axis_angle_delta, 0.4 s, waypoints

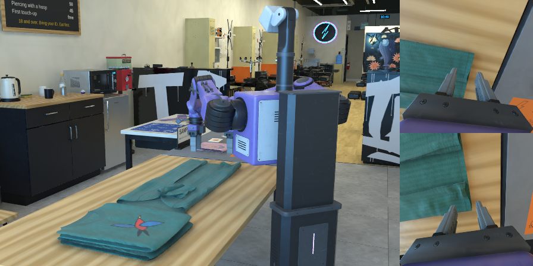R 525 -13 887, 0 0 -100, 73 -69 0, 44. L 652 123 880, 0 0 -100, 73 -68 0, 44. Base. Camera -1338 846 1346, 92 -34 -18, -35 -94 0

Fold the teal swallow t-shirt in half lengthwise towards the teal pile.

right position: -0.3 0.1 -6.9; rotation: 0.59 0.81 -0.01 2.7
left position: 0.1 -0.1 -6.4; rotation: 0.73 0.68 -0.02 2.7
